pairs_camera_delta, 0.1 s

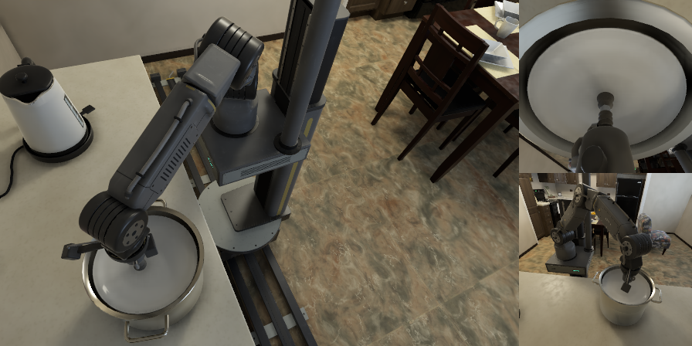R -239 183 651, -11 56 82, -41 -78 48, 0. Base. Camera 794, 11 -56 -82

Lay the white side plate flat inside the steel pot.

position x=-3 y=+15 z=+22 rotation rx=-0.1 ry=+0.1 rz=-0.1 | base forward=+0 left=+0 turn_left=+0.0
